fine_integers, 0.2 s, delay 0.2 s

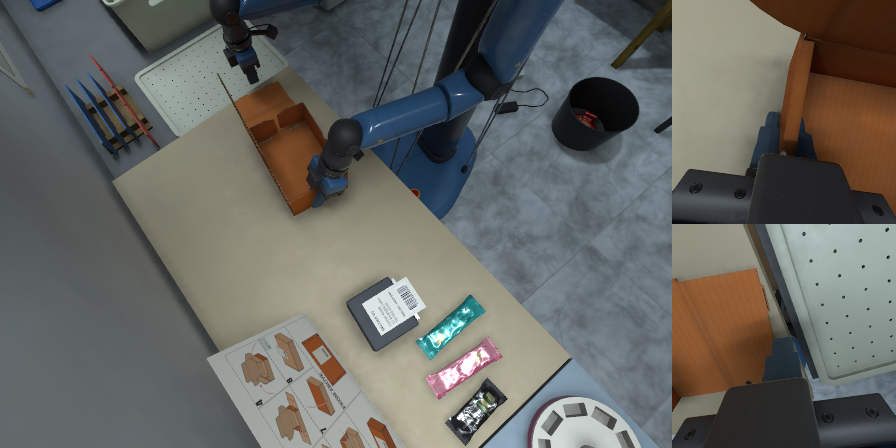R 476 -240 802, 0 0 -100, -2 -100 0, 0. L 499 176 784, 43 1 -90, -2 -100 -2, 14. Base. Camera 595 532 1617, -12 -31 -94, -87 50 -5
47620,-24044,80198,31387,-363,73,0,49935,17622,78409,-30489,338,-6885,1407,0,0,0

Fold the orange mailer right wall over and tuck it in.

48453,-24099,77356,31392,-124,97,182,49898,17786,77397,-30404,350,-6991,1143,-3,1,1
